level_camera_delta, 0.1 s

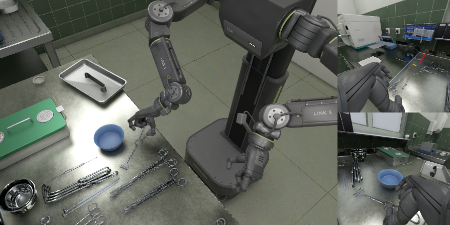R -98 771 568, -21 85 -48, -92 0 40, 27, tips 13 12 91, 13 67 91, 5 37 62, -9 34 56, -18 33 50. L 162 669 344, -60 80 -5, -8 0 100, 29, tips 13 -11 91, 13 -68 92, 5 -37 62, -9 -34 56, -18 -33 50. Camera 823, 0 76 65, 100 0 0

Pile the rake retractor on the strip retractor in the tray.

R505525493500500500501t500500500i500500500m500500499r500500500l499500499 L520492483500502501501t500501500i500500500m500500500r500500499l500500499
